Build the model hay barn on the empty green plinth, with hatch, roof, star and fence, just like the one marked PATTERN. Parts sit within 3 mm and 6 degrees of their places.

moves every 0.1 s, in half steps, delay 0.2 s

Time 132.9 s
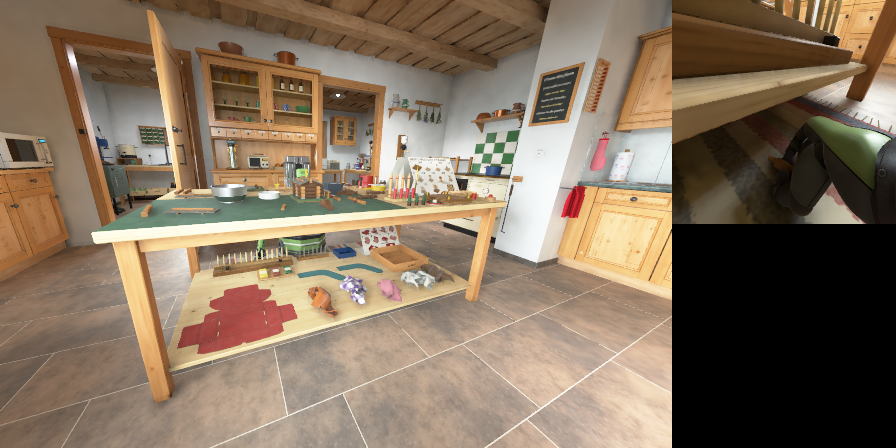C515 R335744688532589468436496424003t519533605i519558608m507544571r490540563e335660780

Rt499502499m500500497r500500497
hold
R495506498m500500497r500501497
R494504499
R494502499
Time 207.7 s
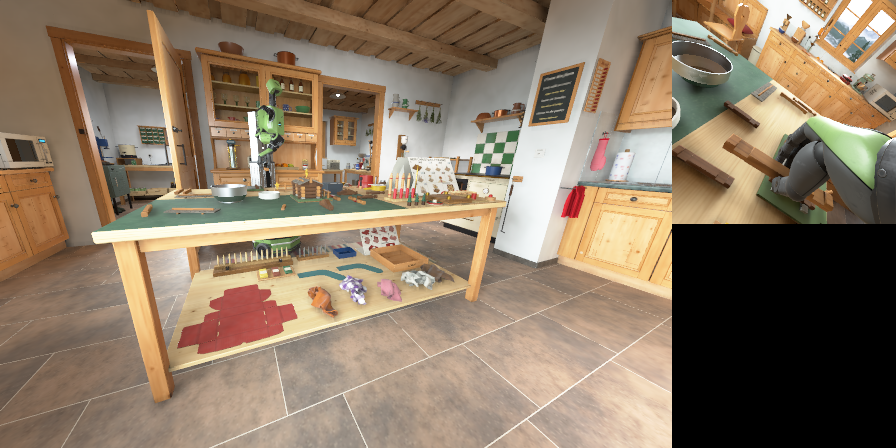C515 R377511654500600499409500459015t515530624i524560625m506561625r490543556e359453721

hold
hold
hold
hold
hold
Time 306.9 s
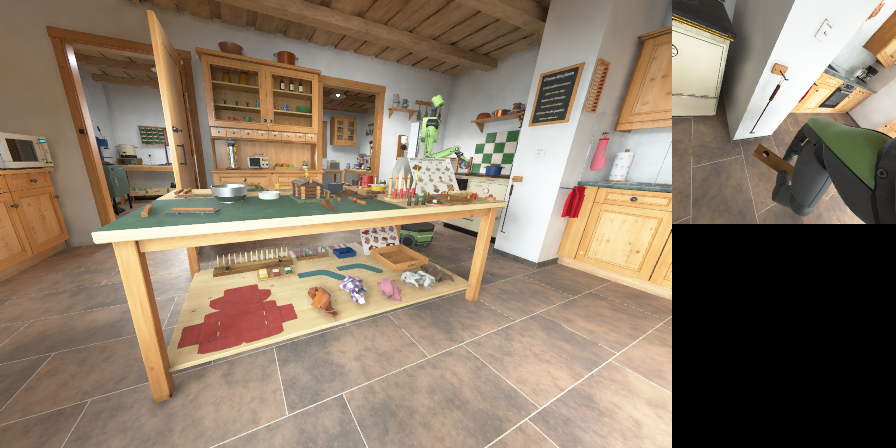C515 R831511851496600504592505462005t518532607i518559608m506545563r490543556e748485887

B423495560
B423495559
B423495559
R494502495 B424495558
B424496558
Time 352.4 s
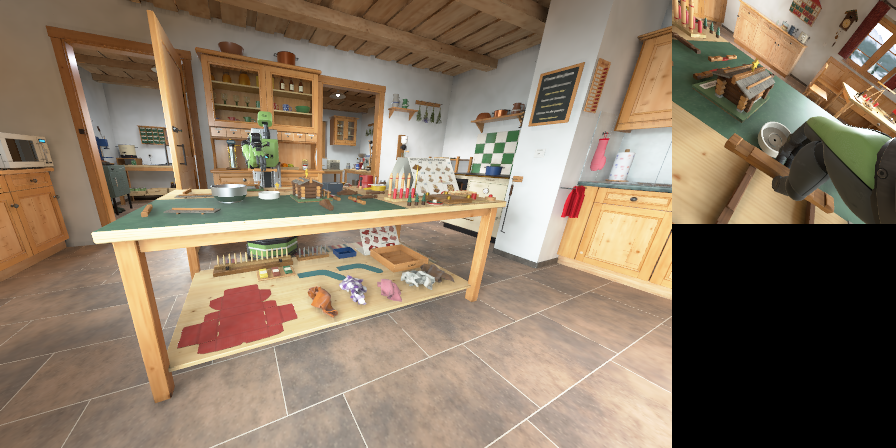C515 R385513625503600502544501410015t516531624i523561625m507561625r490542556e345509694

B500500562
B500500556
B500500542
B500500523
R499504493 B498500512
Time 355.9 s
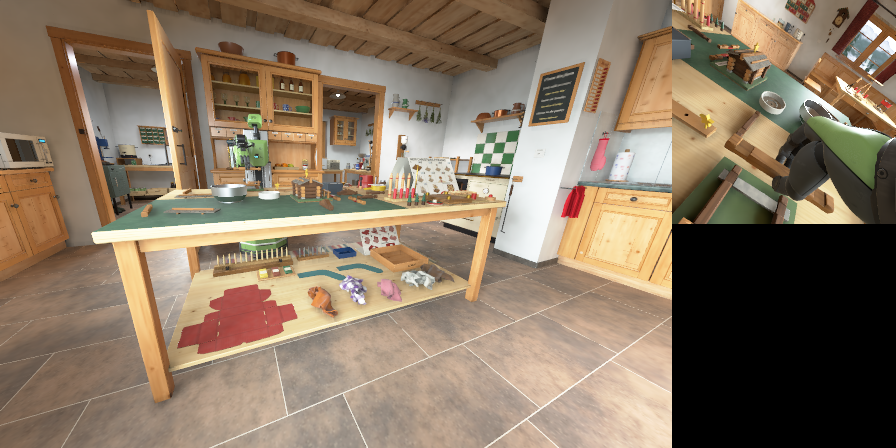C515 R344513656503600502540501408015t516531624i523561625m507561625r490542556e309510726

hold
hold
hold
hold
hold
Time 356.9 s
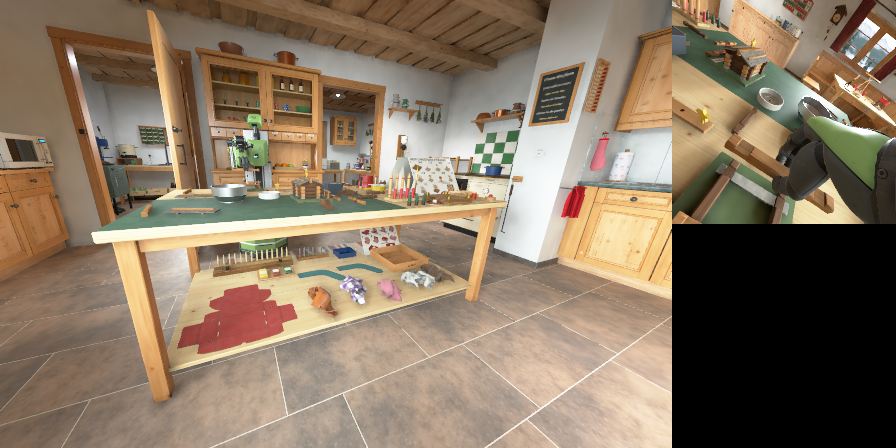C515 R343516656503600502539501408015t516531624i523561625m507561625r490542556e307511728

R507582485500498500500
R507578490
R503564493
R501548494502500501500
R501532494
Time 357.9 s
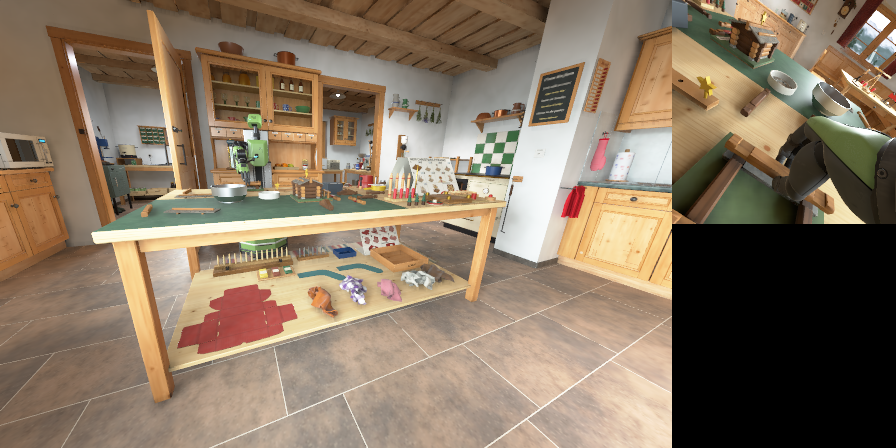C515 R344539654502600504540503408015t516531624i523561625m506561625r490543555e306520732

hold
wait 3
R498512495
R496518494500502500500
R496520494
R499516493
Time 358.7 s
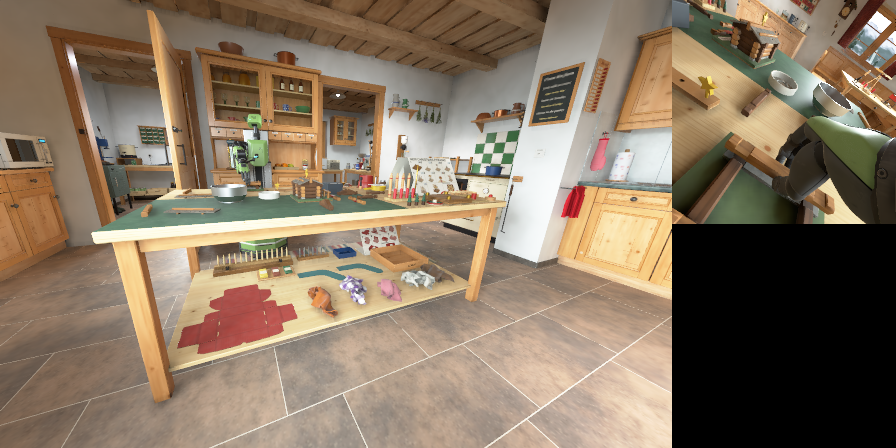C515 R344540654502600504541503409015t516531624i523561625m506561625r490543555e305520733

R500514496
R500512496
R501510494
hold
R501506494
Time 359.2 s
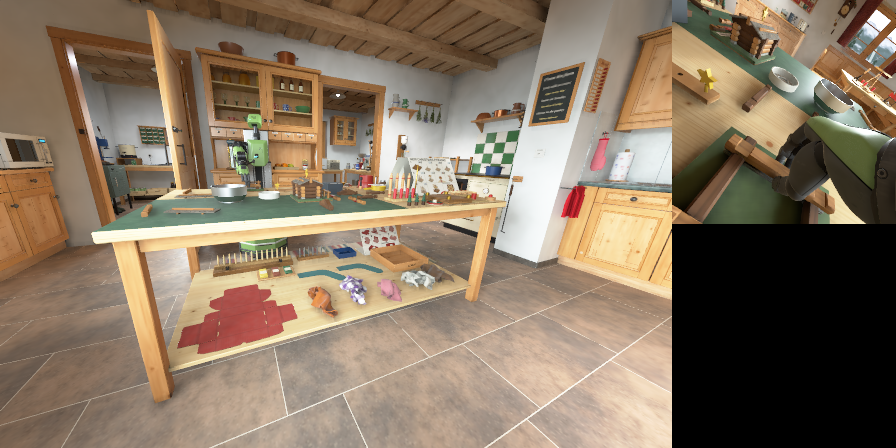C515 R344543654502600504540503408015t515531624i523561625m506561625r490543555e305521733

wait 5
Rt501507498i500497499m500496498
Rt501500500i500499500m500499500
Rt500499500i500502500m500502500
Rt500498500i500503500m500503500
Rt500497500i500504500m500504500
Rt500493500i500507500m500507500r500499503
Rt500495500r500499505
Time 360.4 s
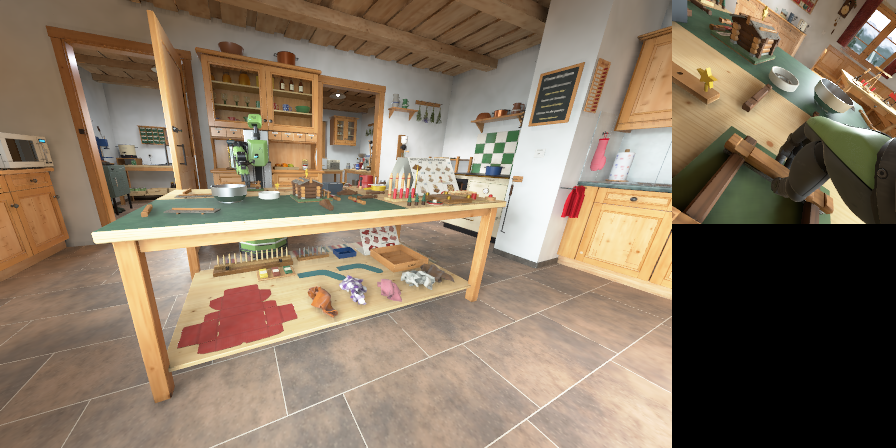C515 R344543654502600504540503408020t516528624i524564625m506564625r490543555e305522733

Rm500504500r500499505
Rr500499505
Rr500499505
R501498494r500499505
R501486494r500499503
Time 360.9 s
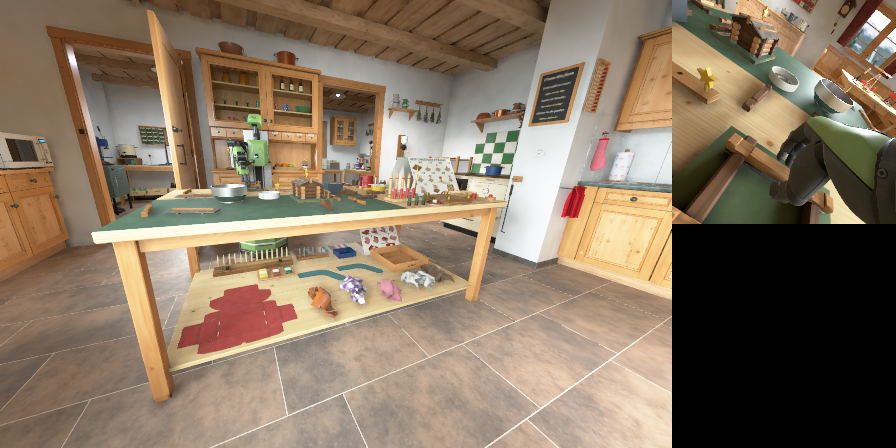C515 R344544654502600504540503408032t515523624i524570626m506570625r490542561e305522733

R501470494
R501456494
R501454494
R500462496
R502476496
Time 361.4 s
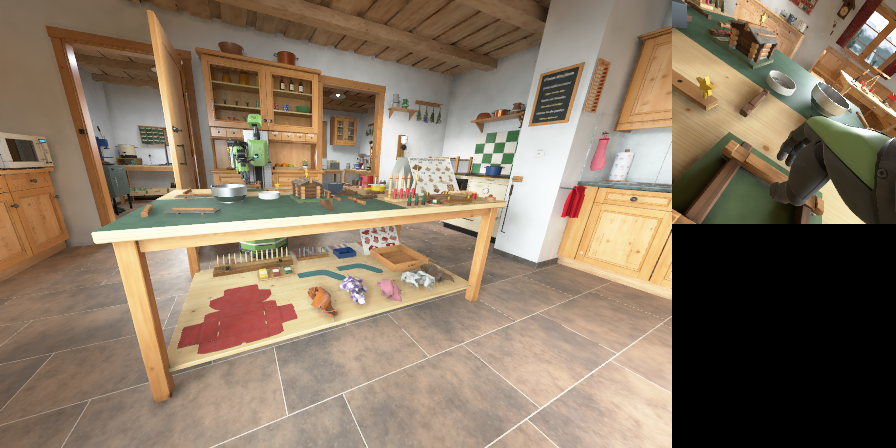C515 R344536654502600504540503408032t515523624i524570626m506570625r490540566e306518731

hold
hold
R501504494
hold
R501498494
R501486494e497494507
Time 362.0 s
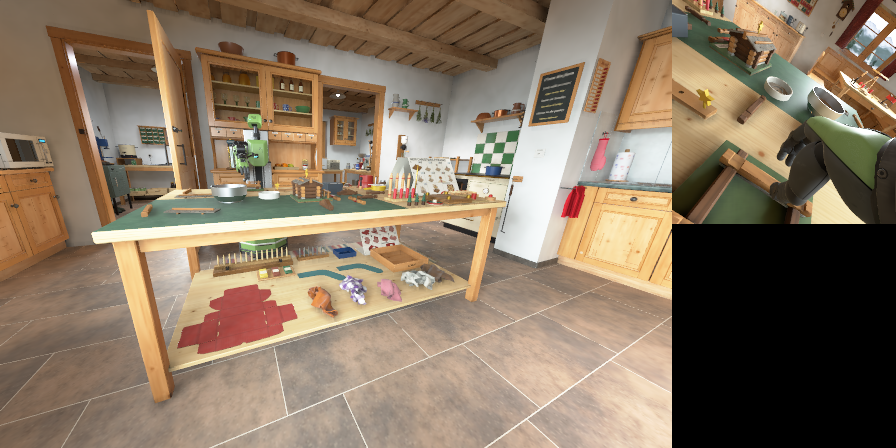C515 R344531654502600504540503408032t515523624i524570626m506570625r490540566e306516730

R501470494e497478507
R501462494e497470507
R500468496e497476507
R501482494e497488507
hold
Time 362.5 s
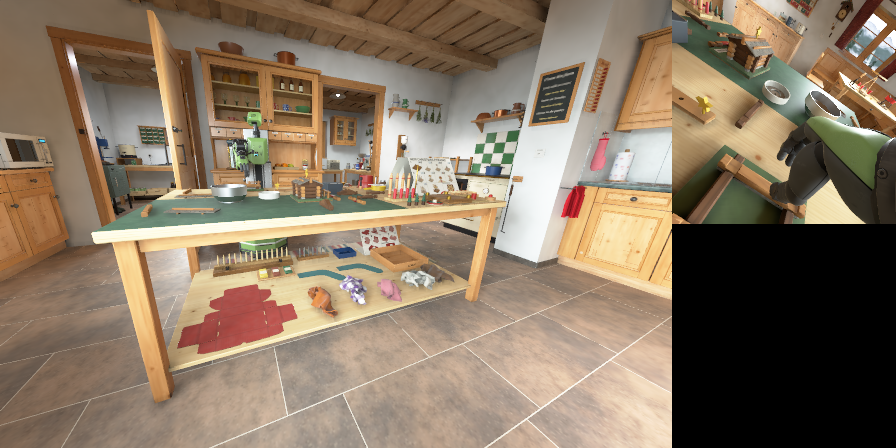C515 R344525654502600504540503408032t515523624i524570626m506570625r490540566e306510730

hold
hold
hold
hold
R501498494
R501488494e497498507
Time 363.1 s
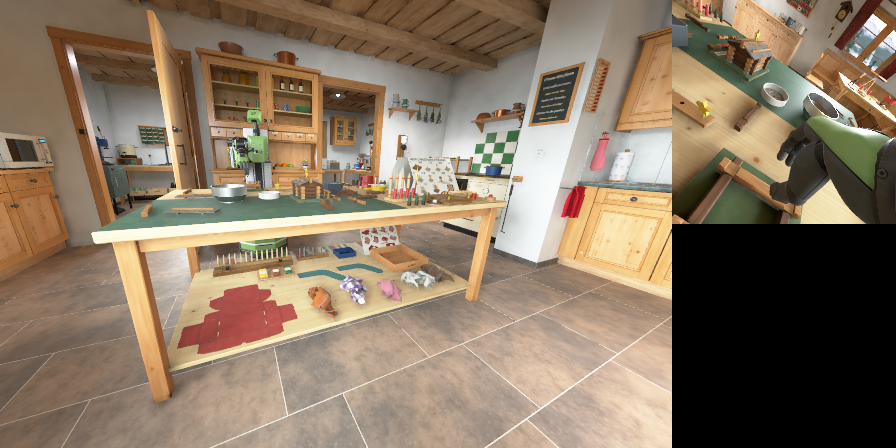C515 R344522654502600504540503408032t515523624i524570626m506570625r490540566e306507730

R501474494e497484507
R501460494e497472507
R500452496e498466504
R501454494e498468505
R501460494e498472505
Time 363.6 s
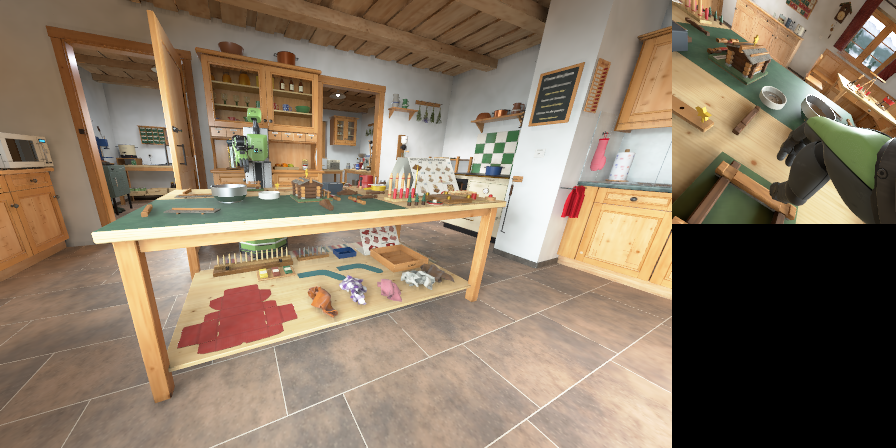C515 R344517654502600504540503408032t515523624i524570626m506570625r490540566e306502730

R501466494e497476507
R501468494e497476507
R501466494e497474507
R501464494e497474507
R501464492e497474507
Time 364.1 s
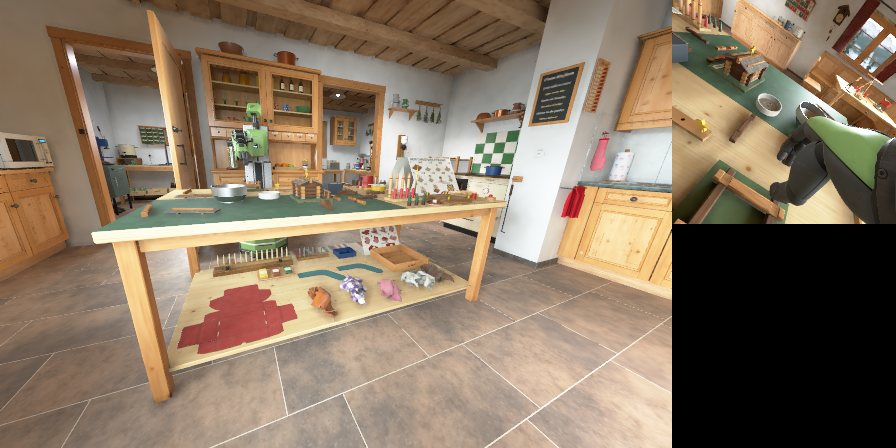C515 R344504655502600504540503408032t515523624i524570626m506570625r490540566e306489730

R501468492e497476507
R501466494e496476509
R501464494e496474509
R501468494e496476509
R501480494e495484511
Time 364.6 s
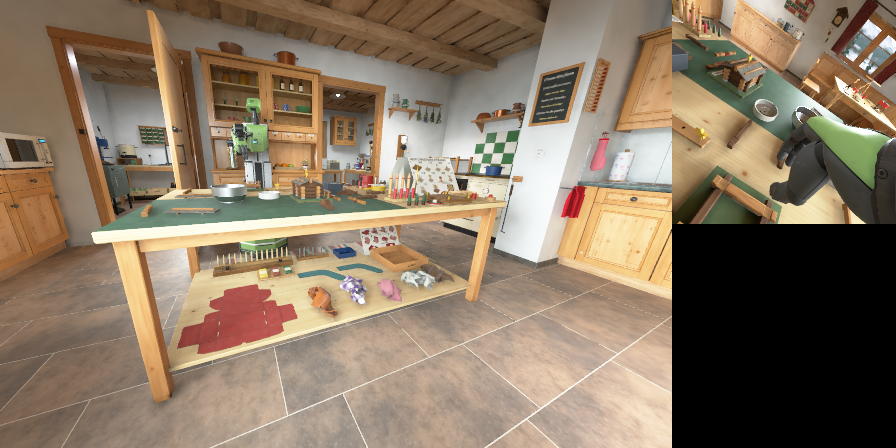C515 R344495654502600504540503408032t515523624i524570626m506570625r490540566e306481730

R501494494
hold
hold
hold
hold
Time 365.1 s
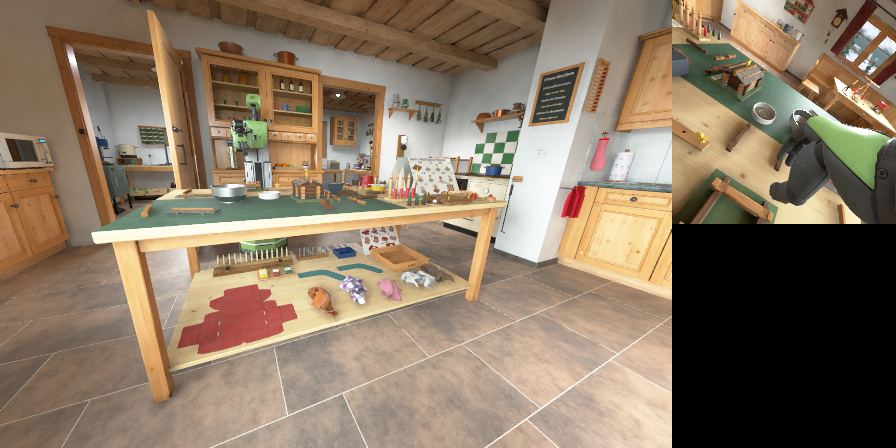C515 R344490655502600504540503408032t515523624i524570626m506570625r490540566e306475730

hold
B500500506
B500500515
B500500527
R505502494 B500500538
R505502494500498500500 B500500548
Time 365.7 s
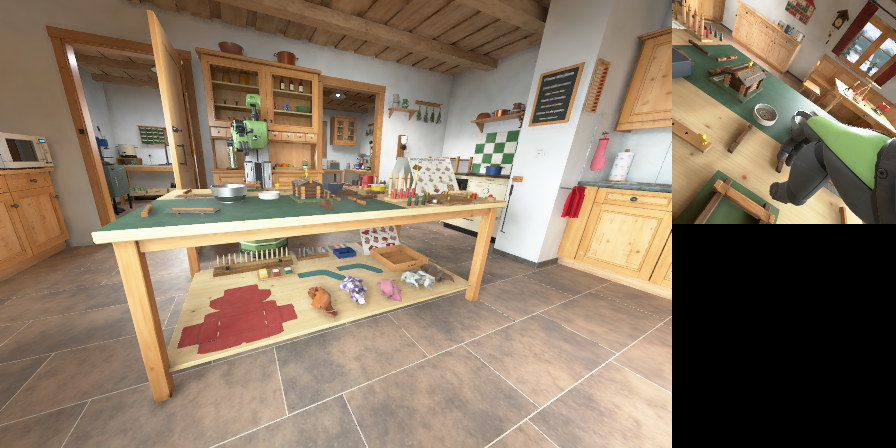C515 R347490655502600504542503409032t515523624i524570626m506570625r490540566e308475730

B500500557
R503504493 B500500564
B500500571
B500500576
B500500580
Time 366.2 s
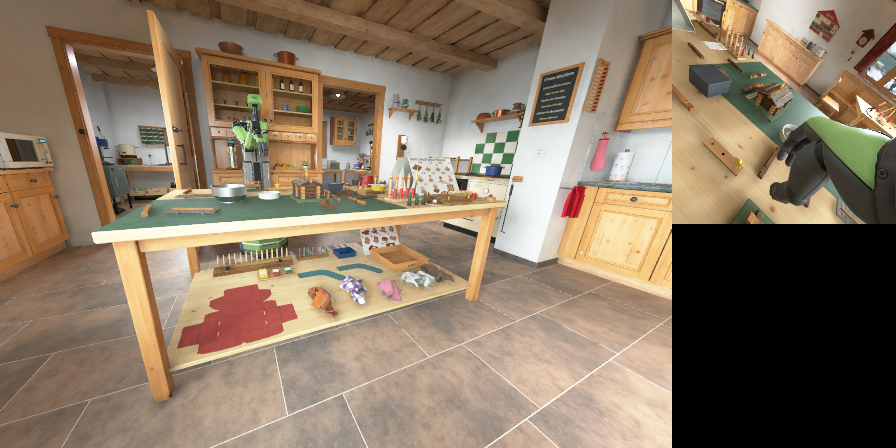C515 R378490665501600504558503418032t515523624i524570626m506570625r490540566e326475732

B500500582
B500500582
B500500582
R502502496 B501500584
B502500582
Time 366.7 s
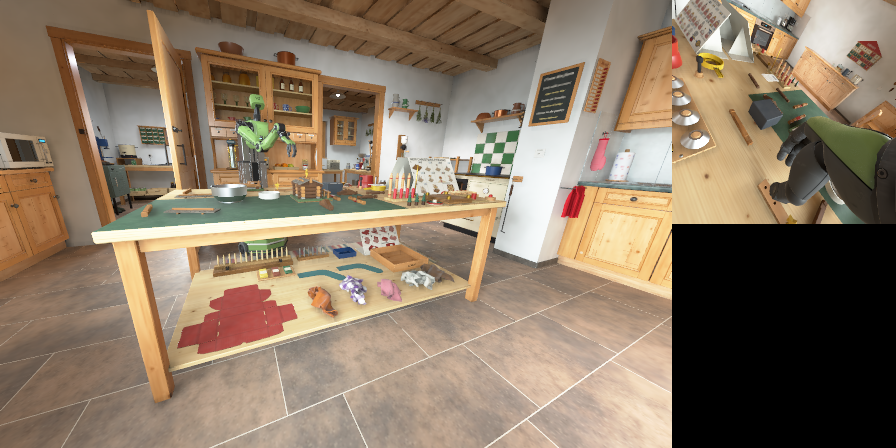C515 R425490695500600504580503440032t515523624i524570626m506570625r490540566e357474744

B501500574
B500500566
B499500558
R498500490 B499499549
B499499539
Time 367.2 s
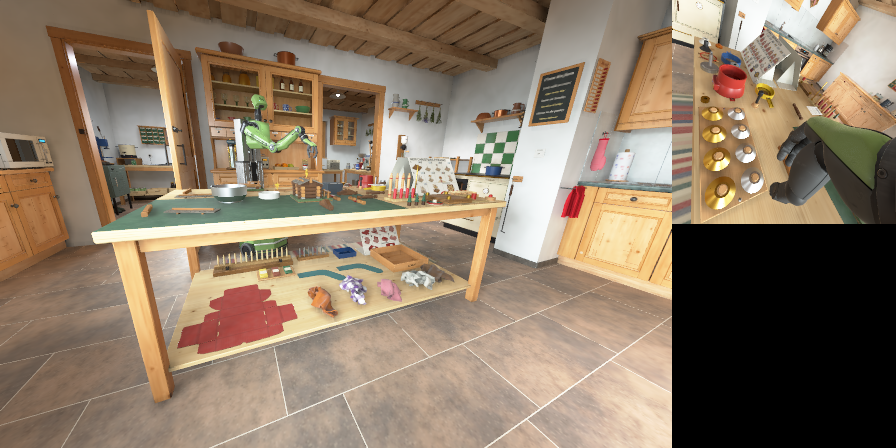C515 R456490728498600504592503462032t515523624i524570626m506570625r490540566e375475757

B500499529
B500499519
R487500466 B500499508
R482500457 B503499507
B509500515
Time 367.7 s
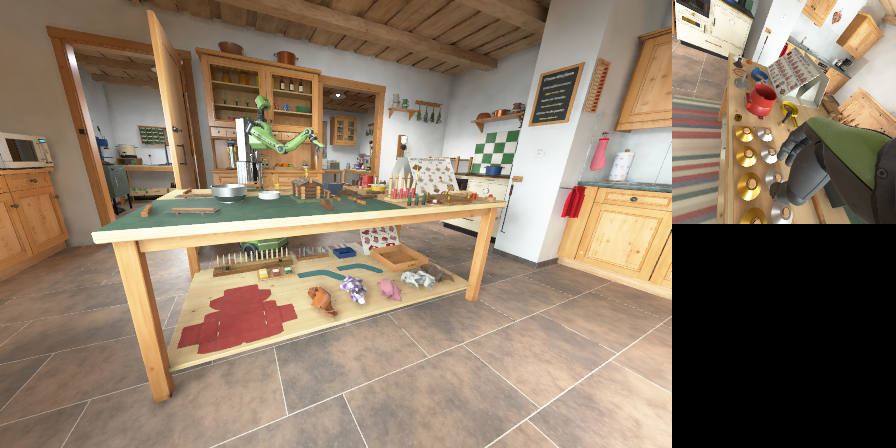C515 R470490753498600502596503474032t515523624i524570626m506570625r490540566e383477767

B517500529
R503506460 B523500542
R513508471 B529501553
B535502564
R524512504 B540502573
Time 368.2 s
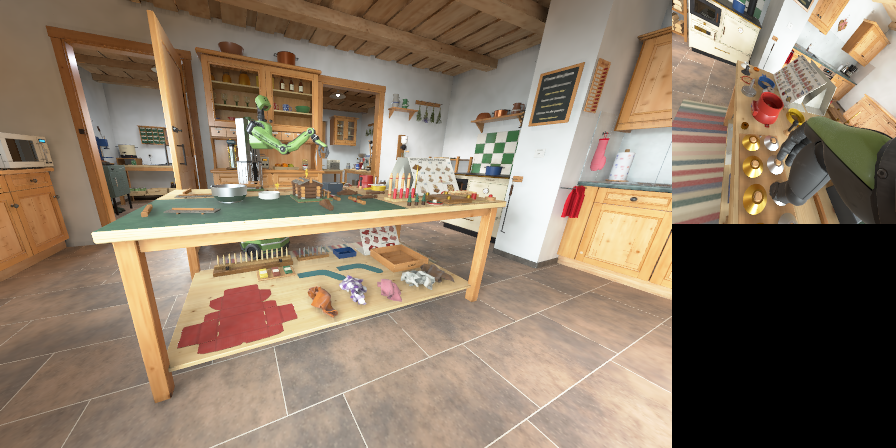C515 R479489760499600504598502482032t515523624i524570626m506570625r490540566e399476772

B543503579
R510506498 B545503583
B547504585
B547504586
B547504586
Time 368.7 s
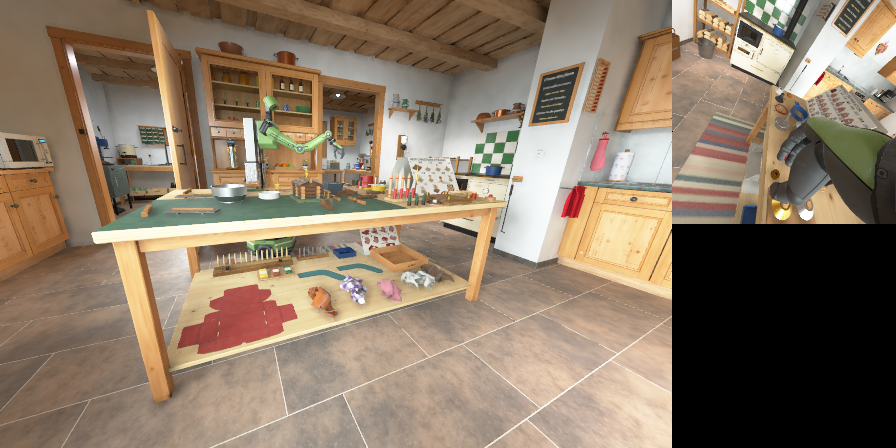C515 R512490800497600502600503506032t515523624i524570626m506570625r490540566e426475789

B544504580
B541504574
B537503566
B533503557
R524506467 B527502546
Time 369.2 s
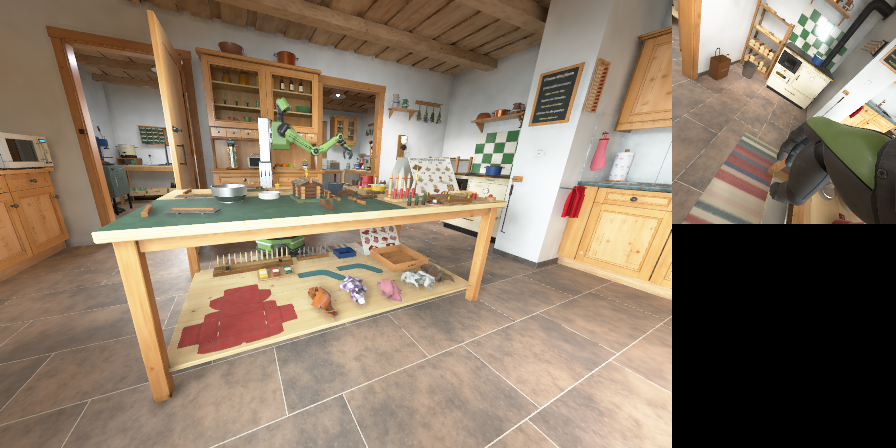C515 R532490858497600501594502533032t515523624i524570626m506570625r490540566e454478820

B521502535
R519494452 B514501522
R523496453 B507501510
B502501499
B501501491
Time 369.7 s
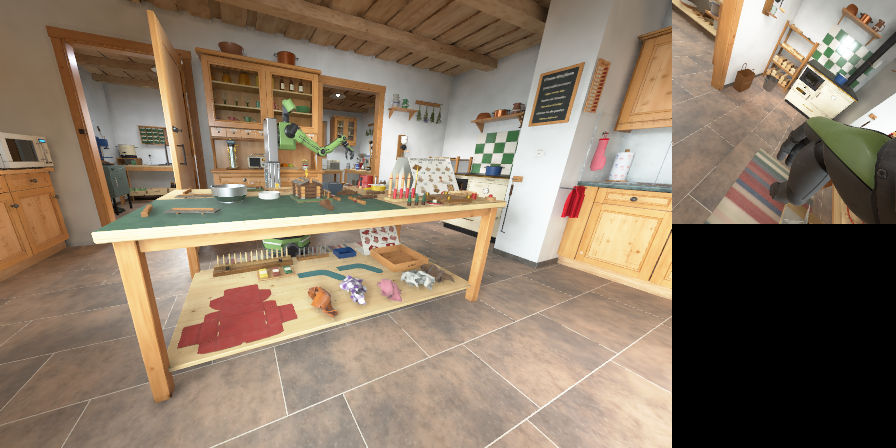C515 R538490891497600500588503548032t515523624i524570626m506570625r490540566e467477841

R522500460 B503501482
R525502459504498502500 B506501473
R526504457 B507501463
B508501455
B510501447
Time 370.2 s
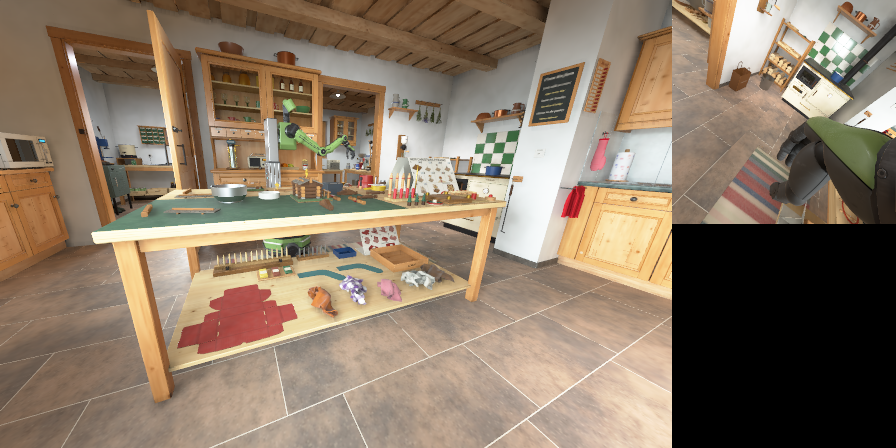C515 R543490882497600500590502543032t515523624i524570626m506570625r490540566e469478835

R520500456 B512500441
R521502457504500502500 B513500433
B514500427
B515500422
R511500452 B516500417
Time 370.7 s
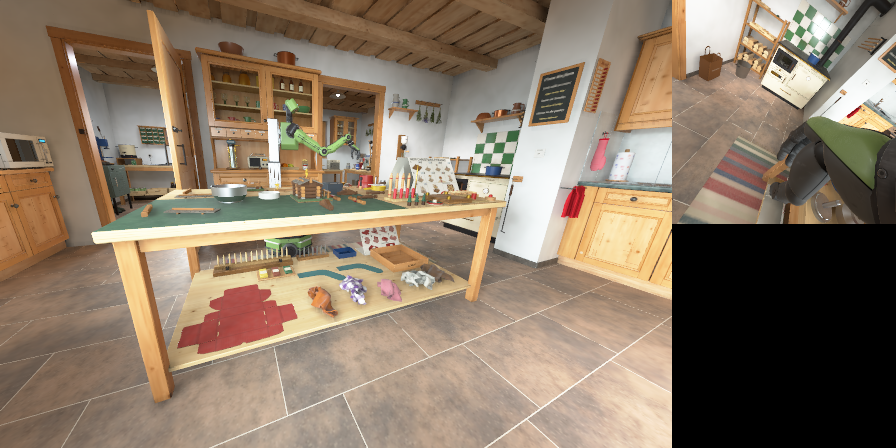C515 R553490853497600501597503526032t515523624i524570626m506570625r490540566e472478820

B516500413
B517499410
B517499409
B517499408
B517499409
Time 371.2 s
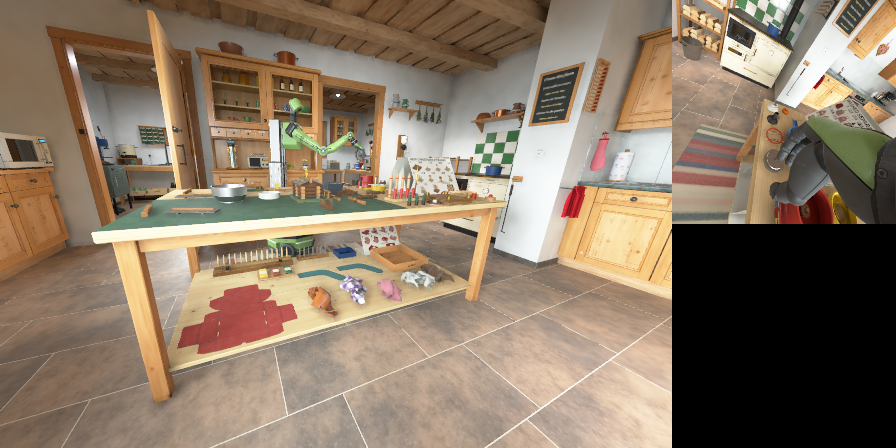C515 R559490803497600502600503497032t515523624i524570626m506570625r490540566e472478795

B517499410
B517499409
B517499414
B516499421
B514500426
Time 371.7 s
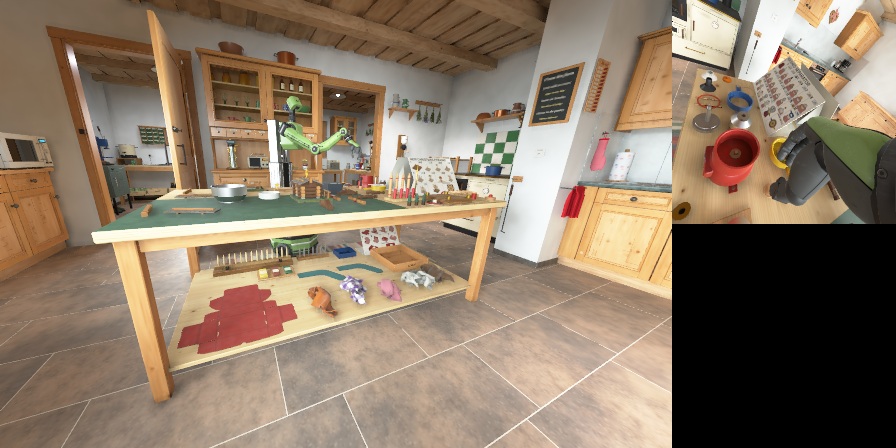C515 R543489742500600505595502468032t515523624i524570626m506570625r490540566e464476767

R497498492 B512500432
B511500438
B510500446
R512504503 B509500455
B508500463
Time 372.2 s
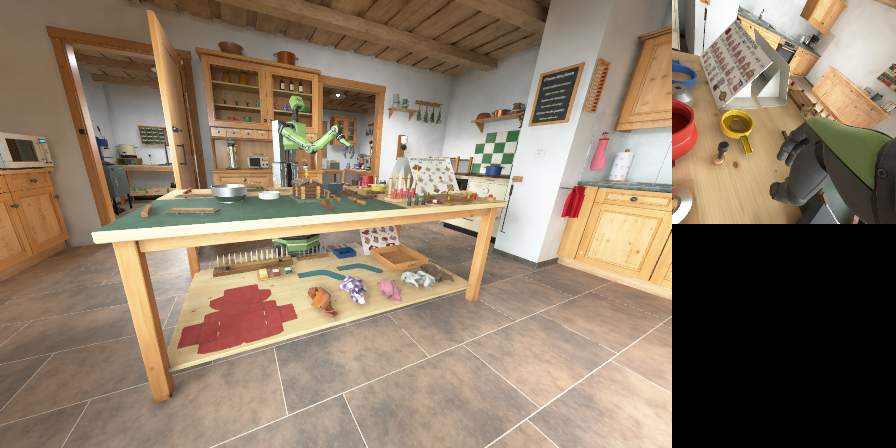C515 R524490705500600504584502446032t515523624i524570626m506570625r490540566e452475748

B506501472
R502504490500498500500 B504501482
B502501492
R507502499
hold
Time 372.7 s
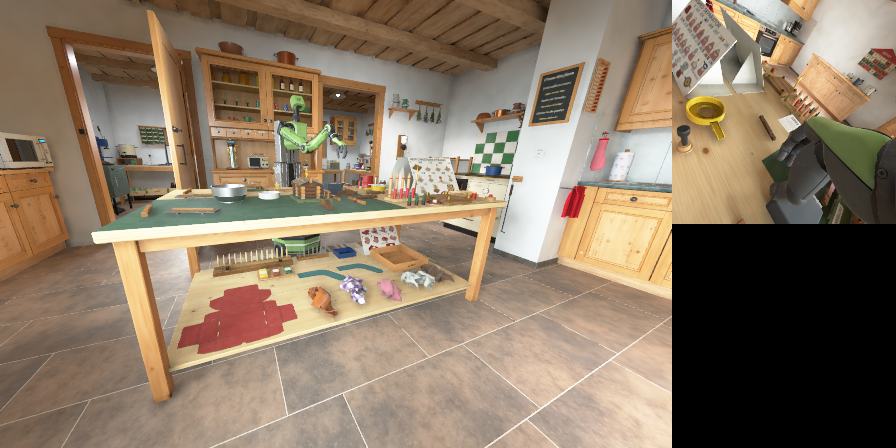C515 R511490689500600504577502436032t515523624i524570626m506570625r490540566e444475740

hold
hold
hold
hold
hold
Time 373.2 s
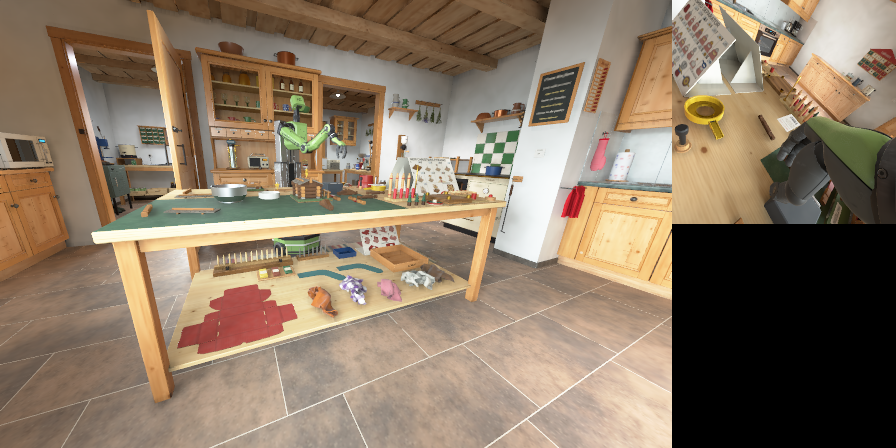C515 R512490690500600504577502436032t515523624i524570626m506570625r490540566e444475740

hold
R502504495 B500500500
B500500506
B500500516
B500500522
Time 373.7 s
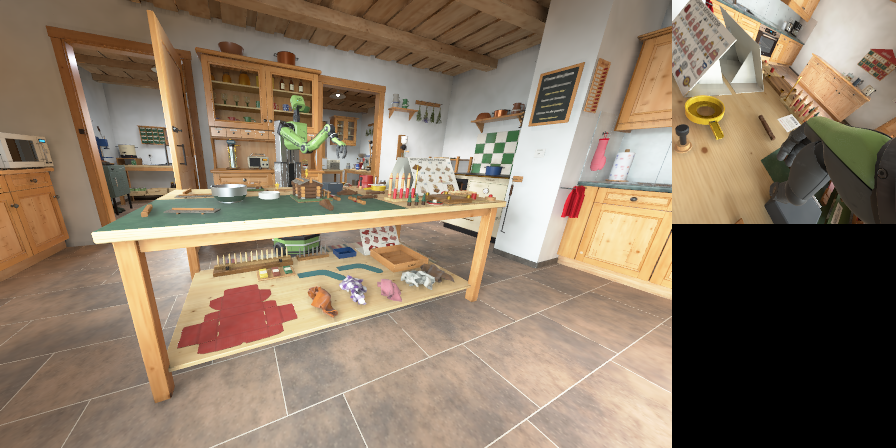C515 R512490690500600504577502437032t515523624i524570626m506570625r490540566e444475741

B500500516
hold
hold
hold
hold
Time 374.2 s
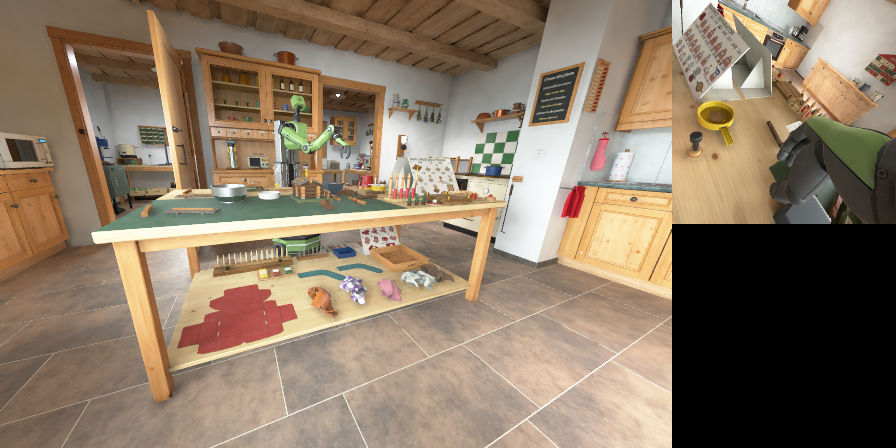C515 R518490695500600504580502440032t515523624i524570626m506570625r490540566e448475743

hold
R502506495
R502514495e493526506
R502528495e493538506
R504542495e493550506
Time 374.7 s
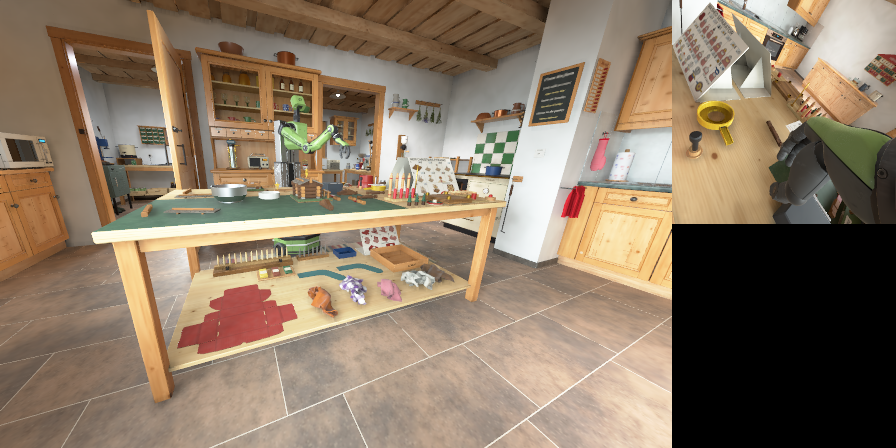C515 R518490695500600504580502440032t515523624i524570626m506570625r490540566e448475743

R505552494e492558507
R505556494e492562507
R502550495e493560506
R502544495e493558506
R502546495e493556506
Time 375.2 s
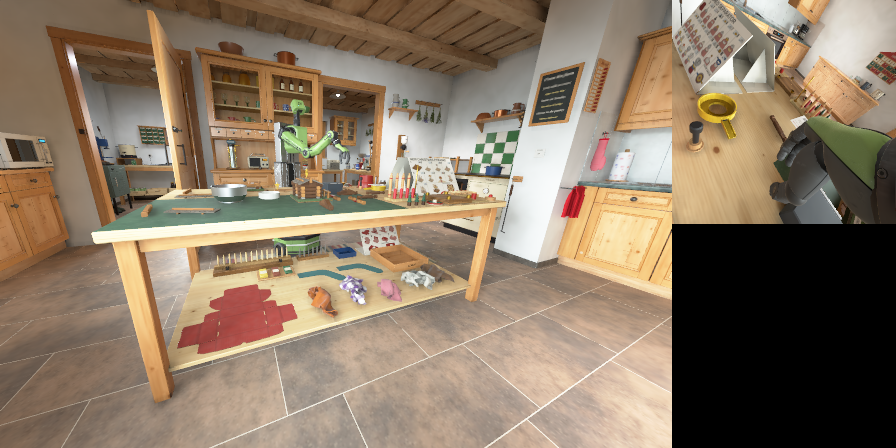C515 R518503695500600504580502440032t515523624i524570626m506570625r490540566e448487743

R505544494e494554504
R505546494e494556504
R504548495e494558504
R502548495e493558506
R502546495e493556506
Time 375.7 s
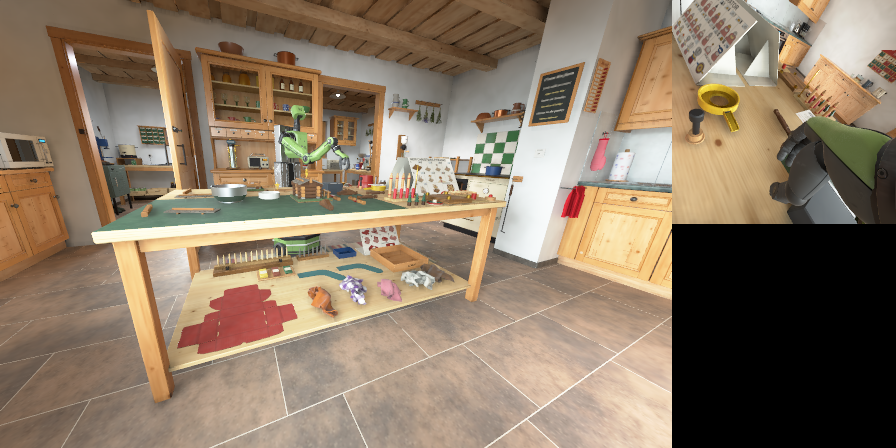C515 R518514695500600504580502440032t515523624i524570626m506570625r490540566e448498743

R502542495e496552505
R504532495e497548503
R504516495
hold
hold
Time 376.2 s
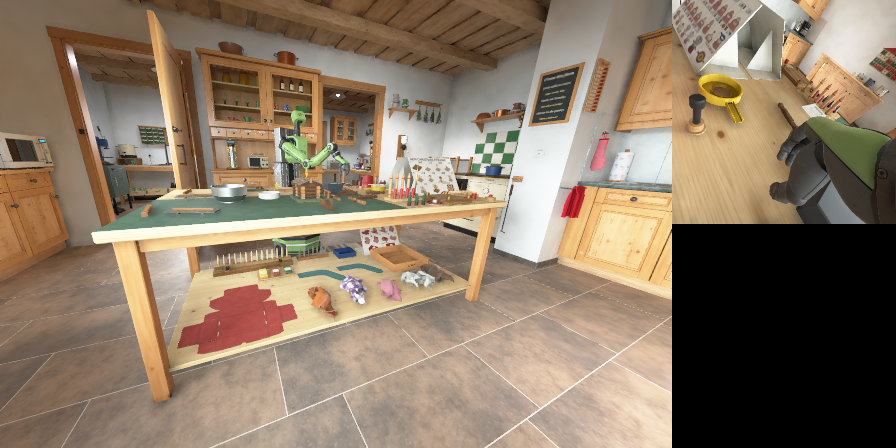C515 R518522695500600504580502440032t515523624i524570626m506570625r490540566e448507743

hold
hold
hold
R502500495
R502494495e494502504
R502492495
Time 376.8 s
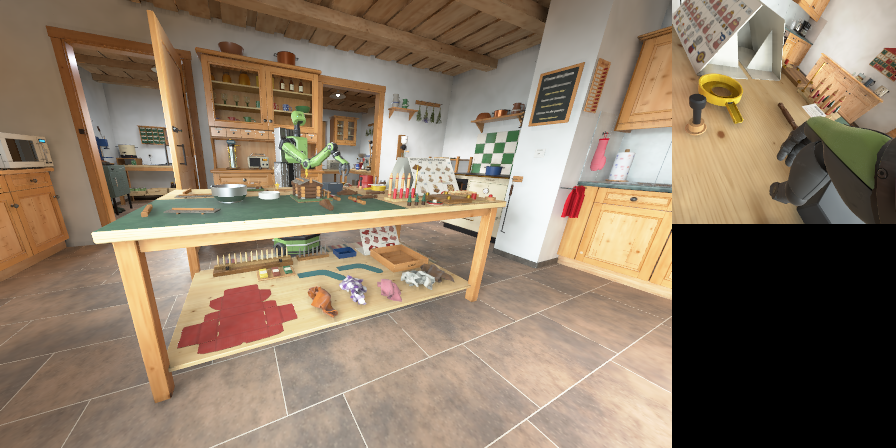C515 R518522695500600504580502440032t515523624i524570626m506570625r490540566e448508743

hold
hold
R505504494
hold
hold
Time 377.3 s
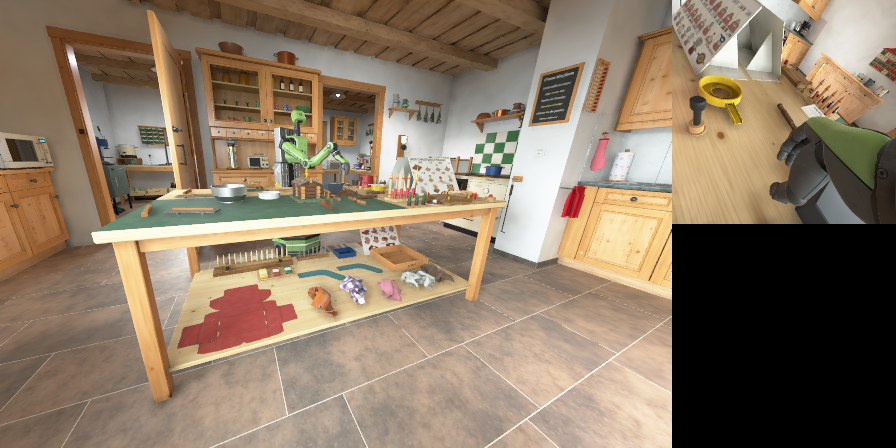C515 R518520695500600504580502440032t515523624i524570626m506570625r490540566e448506743

R497504488500504500500t500494500i500507500m500507500
R486506476502508501500t500491500i500509500m500509500
R473508462503516499500
R462506448504524500500
R448506435504530500500
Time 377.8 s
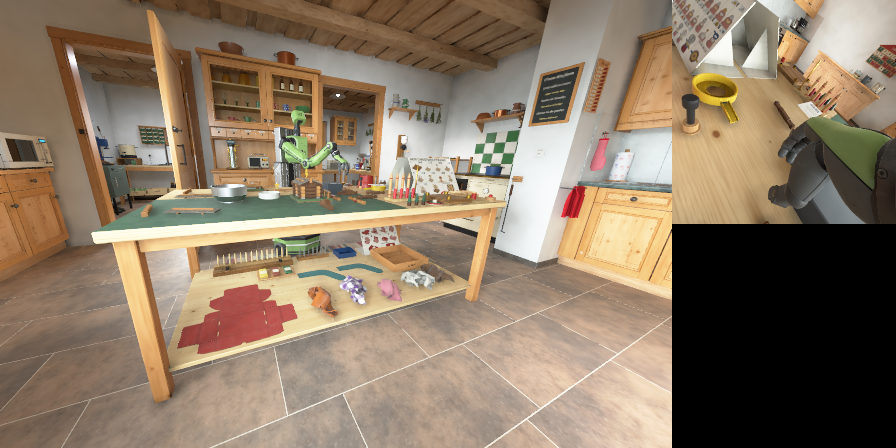C515 R516521693500600504578503437046t515517624i524577626m506577626r490540566e447506742

R438504428504534500500
R434504427503538497500
R433500428503538497500
R433500430503538499500
R433500435501536498500
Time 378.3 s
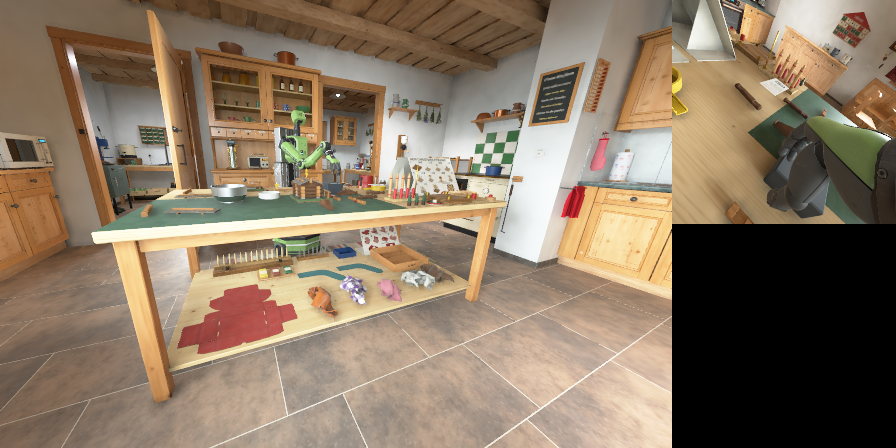C515 R500521676504600507555504417050t515514624i524579626m506579625r490540566e439508734

R434504437501538498500
R434508442503538499500
R433510444503538499500
R433512448503538499500
R434514451503538499500
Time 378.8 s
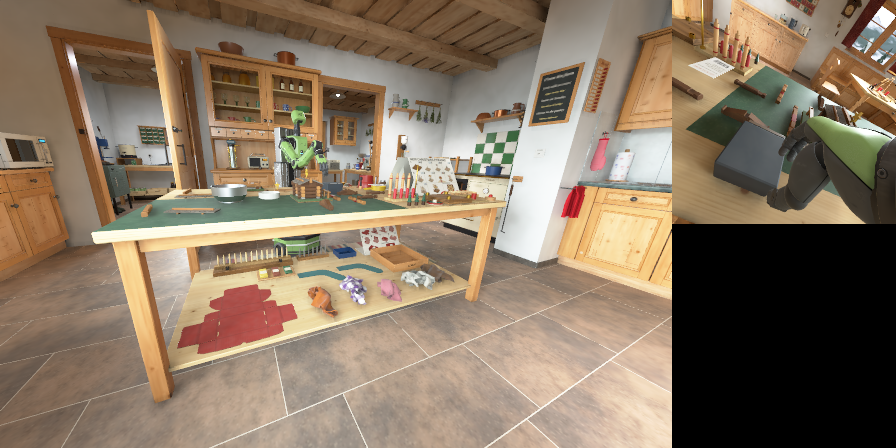C515 R480521660509599508525506403050t515514624i524579626m506579625r490540566e427508725

R437516454503538499500
R436518456503538499500
R436518458500538500500
R436518458500538500500
R437518461500538500500
